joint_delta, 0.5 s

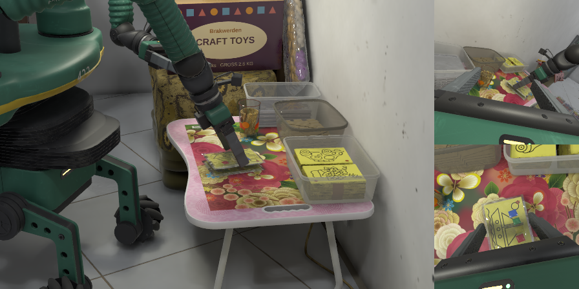R joints -24 63 25 91 92 -20 77, 497 187 294, 35 26 -90, 60 -80 0, 93. L joints 93 58 6 129 71 72 5, 319 383 430, 92 -36 -18, -32 -93 18, 110. Torso joints 158. Camera 940 -1331 984, -28 88 -39, 95 31 1

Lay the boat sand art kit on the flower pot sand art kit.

R492517487491472509529496
